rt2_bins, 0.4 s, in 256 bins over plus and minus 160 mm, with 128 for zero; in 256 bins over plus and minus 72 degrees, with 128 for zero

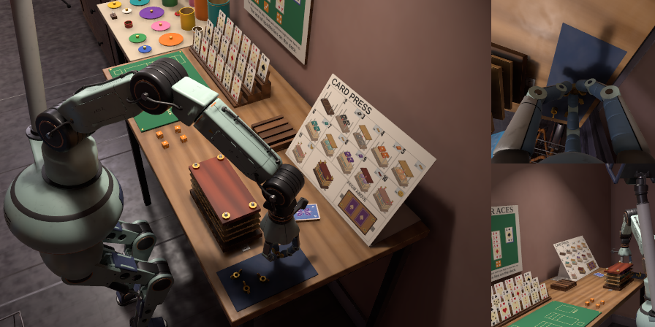R 339 -501 59, 0 0 -100, -16 -99 0, 10, tips 0 -11 147, 12 7 147, -13 7 147. Base. Camera -50 -1092 1079, 32 63 -71, 89 -45 0

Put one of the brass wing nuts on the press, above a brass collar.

0 128 145 186 128 128 138 255 128 128 128 128 128 128 128 128 128 128 128 128
